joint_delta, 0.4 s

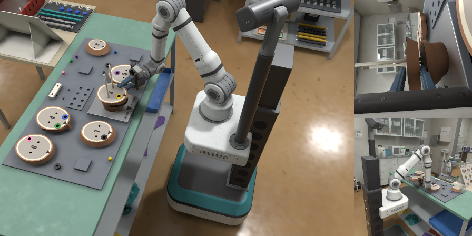R joints 20 37 136 101 86 -84, 508 70 108, 52 85 -4, -2 -4 -100, 31. Torso joints 415. Base. Camera 4 1051 1293, 14 -59 -79, -96 -26 3

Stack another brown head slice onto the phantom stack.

R536498506465507496499 B500500500
